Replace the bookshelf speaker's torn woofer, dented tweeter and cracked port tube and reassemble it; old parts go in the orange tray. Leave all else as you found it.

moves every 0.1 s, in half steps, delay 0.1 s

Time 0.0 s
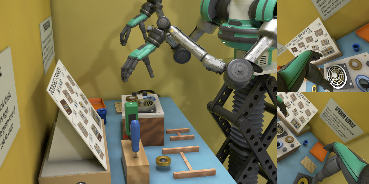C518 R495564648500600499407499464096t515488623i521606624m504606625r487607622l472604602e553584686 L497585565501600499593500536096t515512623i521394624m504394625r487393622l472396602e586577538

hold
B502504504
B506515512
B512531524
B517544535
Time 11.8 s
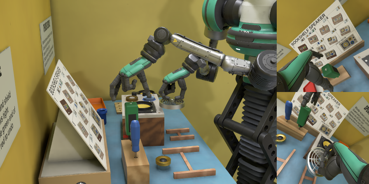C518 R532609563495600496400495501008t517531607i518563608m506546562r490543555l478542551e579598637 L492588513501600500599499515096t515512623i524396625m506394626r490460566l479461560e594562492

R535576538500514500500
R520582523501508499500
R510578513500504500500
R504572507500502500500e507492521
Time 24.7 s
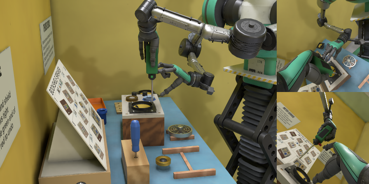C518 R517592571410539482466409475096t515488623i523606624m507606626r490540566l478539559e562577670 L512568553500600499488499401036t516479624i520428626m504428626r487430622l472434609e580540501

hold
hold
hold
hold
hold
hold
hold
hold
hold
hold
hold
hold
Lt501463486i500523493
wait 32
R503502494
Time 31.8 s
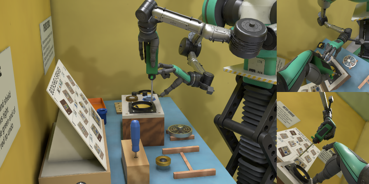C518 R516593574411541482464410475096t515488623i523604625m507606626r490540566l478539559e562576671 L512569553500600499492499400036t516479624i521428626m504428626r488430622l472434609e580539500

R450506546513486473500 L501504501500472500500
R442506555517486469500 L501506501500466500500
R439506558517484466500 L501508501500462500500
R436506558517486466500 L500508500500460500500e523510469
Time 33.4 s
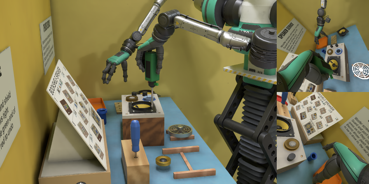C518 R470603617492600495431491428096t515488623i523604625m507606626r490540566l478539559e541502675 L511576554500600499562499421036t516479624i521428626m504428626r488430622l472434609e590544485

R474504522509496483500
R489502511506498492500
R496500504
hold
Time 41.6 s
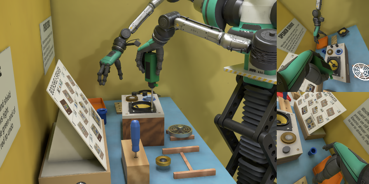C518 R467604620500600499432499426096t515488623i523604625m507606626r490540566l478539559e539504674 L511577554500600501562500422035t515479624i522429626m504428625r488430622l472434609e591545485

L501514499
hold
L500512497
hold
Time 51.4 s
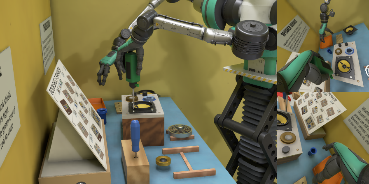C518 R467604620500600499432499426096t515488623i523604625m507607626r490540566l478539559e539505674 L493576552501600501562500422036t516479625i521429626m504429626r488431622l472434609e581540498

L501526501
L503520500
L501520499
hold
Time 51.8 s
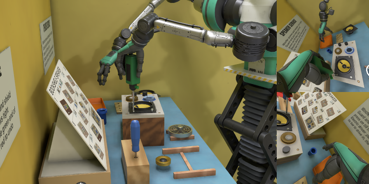C518 R467603620500600499432499426096t515488623i523604625m507607626r490540566l478539559e539505674 L494578553499600500562501422035t515479624i521429625m504429625r488430622l472434609e582542498

hold
hold
Lt504461485i499522493m501512496r500505499
L499518496
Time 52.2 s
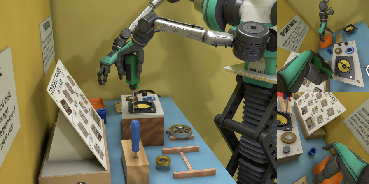C518 R467604620500600499432499426096t515488623i523604625m507607626r490540566l478539559e539505674 L493578553499600500562500422035t515479624i521429625m504429625r488431622l472434609e581541498

L499518496
L499516496
hold
L500516497
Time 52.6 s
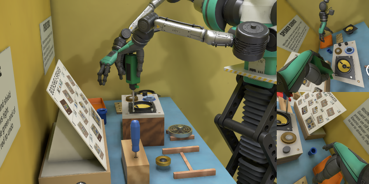C518 R467603620500600499432499426096t515488623i523604625m507606626r490540566l478539559e539505674 L493578553499600500562500421035t516479624i521428625m504428625r487431622l472434609e581541498

hold
L500514497
hold
hold
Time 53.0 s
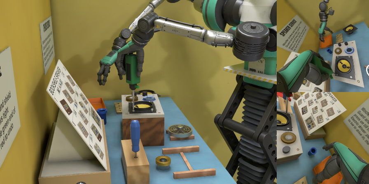C518 R467603620500600499432499426096t515488623i523604625m507606626r490540566l478539559e539505674 L493578553499600500562500422035t516479624i521428625m504428625r487431622l472434609e582541498

L500514497
L500514497
hold
hold
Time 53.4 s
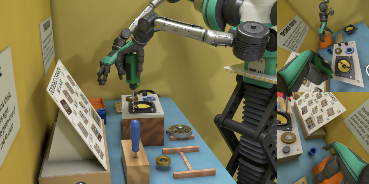C518 R467603620500600499432499426096t515488623i523604625m507606626r490540566l478539559e539505674 L493578553499600500562500421035t516479624i521428625m504428625r487431622l472434609e582541498

L500514497t502462486r501505499
hold
hold
hold
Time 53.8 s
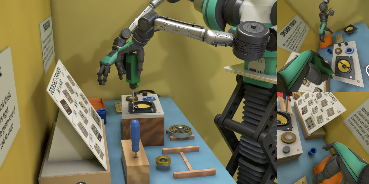C518 R467603620500600499432499426096t515488623i523604625m507606626r490540566l478539559e539505674 L493577553499600500562500421035t516479624i521428625m504428625r487431622l472434609e582541498

L499516496
hold
L499516499
L499514499
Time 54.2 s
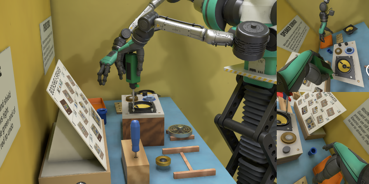C518 R467603620500600499432499426096t515488623i523604625m507606626r490540566l478539559e539505674 L493577553499600500562500422035t516479624i521428625m504428625r488431622l472434609e582541498

hold
hold
L500514497
hold
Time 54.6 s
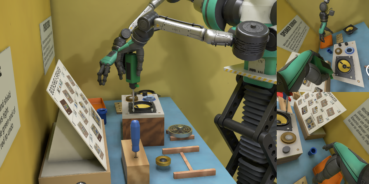C518 R467604620500600499432499426096t515488623i523604625m507607626r490540566l478539559e539505674 L493577553500600500562500422035t516479624i521428625m504428625r488431622l472434609e581541498

hold
hold
hold
L500512497
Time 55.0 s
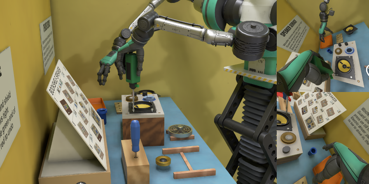C518 R467603620500600499432499426096t515488623i523604625m507606626r490540566l478539559e539505674 L493577553499600500562500422035t516479624i521428625m504428625r488431622l472434609e581541498

hold
hold
hold
L499494501
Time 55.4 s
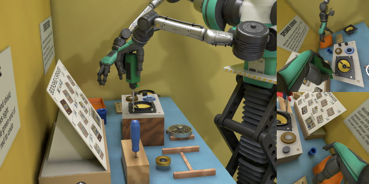C518 R467604620500600499432499426096t515488623i523604625m507606626r490540566l478539559e539505674 L493577553500600500562500422035t516479624i521428625m504428625r488431622l472434609e581541498

L499478510
L497474534e490472510
L497482559e483458520
L497492579t501462486e477452534
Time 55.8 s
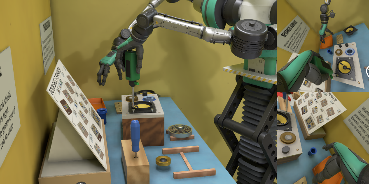C518 R467604620500600499432499426096t515488623i523604625m507606626r490540566l478539559e539505674 L493574555500600500562500422036t516479624i521428625m504428625r488431622l472434609e580539499

L495496589500500500500e476448546
L494498588e477458554
L494500576e480476554
L495506549
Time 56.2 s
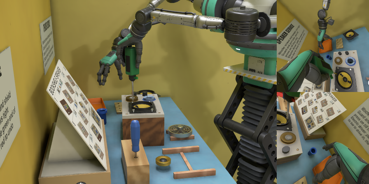C518 R467604620500600499432499426096t515488623i523604625m507606626r490540566l478539559e539505674 L492574574501600500562499421036t516479624i521428625m504428625r488431622l472434609e575528511

L498510524
L500510506
L501504501
hold
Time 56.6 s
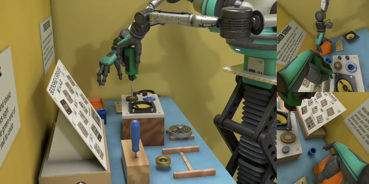C518 R467604620500600499432499426096t515488623i523604625m507606626r490540566l478539559e540505674 L491576579500600500562500422036t516479624i521428625m504428625r488431622l472434609e575529513

hold
hold
hold
hold
hold
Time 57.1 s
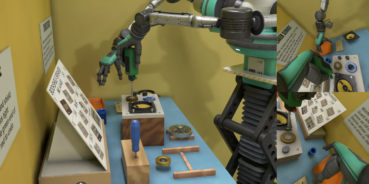C518 R467604620500600499432499426096t515488623i523604625m507607626r490540566l478539559e540505674 L491576579500600500562500422036t516479624i521428625m504428625r488431622l472434609e575529513

hold
hold
hold
hold
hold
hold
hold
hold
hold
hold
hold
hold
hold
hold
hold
Lt500462486
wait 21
L501500499
L501506499
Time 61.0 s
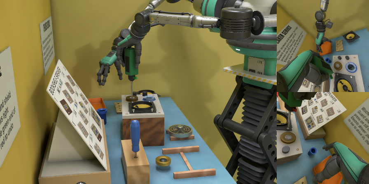C518 R467604620500600499432499426096t515488623i523604625m507606626r490540566l478539559e539505674 L491576579500600500562500422036t515479624i521428625m504428626r487431622l472434609e575529513

L501522499501500499500
L501534501
L503526500
L501526499t504462486
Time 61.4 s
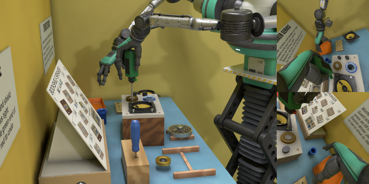C518 R467604620500600499432499426096t515488623i523604625m507607626r490540566l478539559e539505674 L491578580500600501562501422035t515479624i521429625m504428625r487431622l472434609e575531513

hold
hold
hold
hold
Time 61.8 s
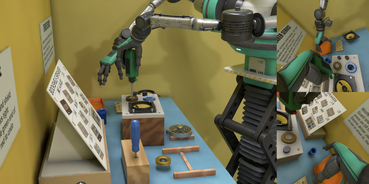C518 R467603620500600499432499426096t515488623i523604625m507606626r490540566l478539559e539505674 L492579580500600501562501422035t516479624i521429625m504428625r488431622l472434609e575531513

L500522497
L500520497
L500516497
L499514496
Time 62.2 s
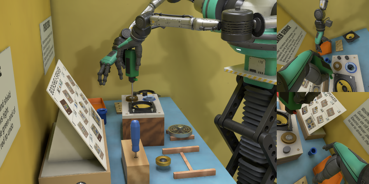C518 R467603620500600499432499426096t515488623i523604625m507606626r490540566l478539559e539505674 L492578580500600501562501422035t516479624i521429625m504428625r488431622l472434609e575531513

hold
hold
hold
L499516499
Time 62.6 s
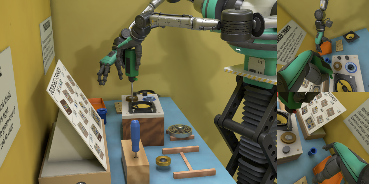C518 R467603620500600499432499426096t515488623i523604625m507606626r490540566l478539559e539505674 L492578579500600501562501422035t516479624i521428625m504428625r488431622l472434609e575531513

L499516499
hold
L500516497
hold
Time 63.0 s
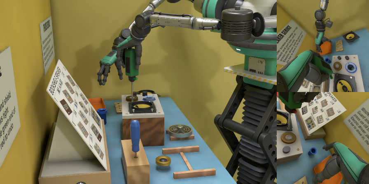C518 R467603620500600499432499426096t515488623i523604625m507607626r490540566l478539559e539505674 L491577580500600501562501422035t516479624i521428625m504428625r488431622l472434609e575531513

hold
hold
L499518499
hold
